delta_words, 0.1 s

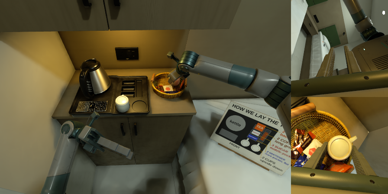R 176 525 640, 0 81 58, 78 -36 51, 66. L -61 470 174, 91 -11 -41, -17 -98 -10, 28. Base. Head -2 47. Camera 1467, 0 73 68, 100 0 0

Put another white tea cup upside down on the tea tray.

R left 5 up 30 near 18 tipaway 0 close 4 L right 0 B500500500
